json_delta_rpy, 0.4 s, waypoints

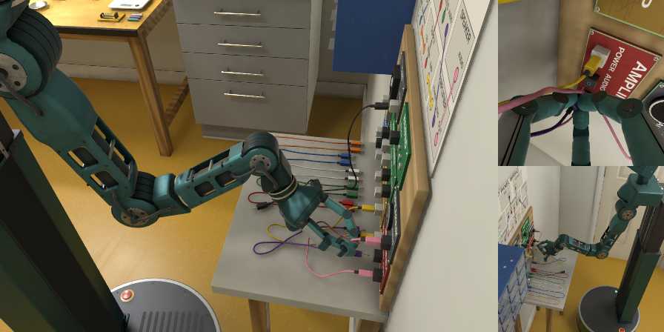R 582 -67 75, 76 -53 -37, 20 -35 91, 4, tips 0 -14 152, 4 2 149, -11 6 152. Camera 447 -539 746, -6 72 -69, 100 3 -6

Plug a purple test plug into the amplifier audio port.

{"arm": {"position": {"x": 8.4, "y": -0.4, "z": 2.0}, "rotation": {"roll": 0.0, "pitch": 0.0, "yaw": 1.0}, "grip": 0.00, "thumb": {"thumb_x": 0.0, "thumb_y": 5.5, "thumb_z": -2.4}, "index": {"index_x": 0.8, "index_y": 0.2, "index_z": 0.5}, "middle": {"middle_x": 7.3, "middle_y": -4.1, "middle_z": -3.5}}}
